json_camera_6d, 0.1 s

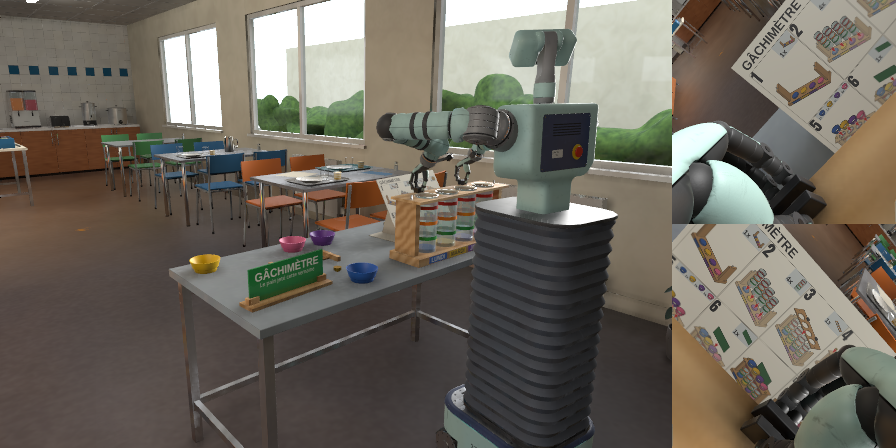R 546 -184 2139, 4 98 22, -63 -15 76, 15, tips 11 26 104, 16 53 105, 3 54 104. L 335 -139 1972, 4 98 22, 62 15 -77, 15, tips 11 -26 104, 18 -54 105, 1 -54 105. Base. Camera 621, -1 -97 -25
{"right": {"position": [0.546, -0.184, 2.139], "rotation": [-0.772, 0.165, -0.613, -0.634, -0.145, 0.760], "gripper": 0.015, "thumb": [0.011, 0.026, 0.104], "index": [0.016, 0.053, 0.105], "middle": [0.003, 0.054, 0.104]}, "left": {"position": [0.335, -0.139, 1.972], "rotation": [0.780, -0.165, 0.604, 0.625, 0.147, -0.767], "gripper": 0.015, "thumb": [0.011, -0.026, 0.104], "index": [0.018, -0.054, 0.105], "middle": [0.001, -0.054, 0.105]}, "base": [0.000, 0.000, 0.000]}

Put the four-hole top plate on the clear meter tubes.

{"right": {"position": [0.547, -0.183, 2.139], "rotation": [-0.772, 0.169, -0.613, -0.635, -0.147, 0.759], "gripper": 0.000, "thumb": [0.012, 0.056, 0.089], "index": [0.016, 0.034, 0.097], "middle": [0.004, 0.044, 0.100]}, "left": {"position": [0.334, -0.138, 1.972], "rotation": [0.780, -0.157, 0.606, 0.626, 0.149, -0.766], "gripper": 0.000, "thumb": [0.015, -0.057, 0.089], "index": [0.017, -0.033, 0.097], "middle": [0.003, -0.045, 0.102]}, "base": [0.000, 0.000, 0.000]}
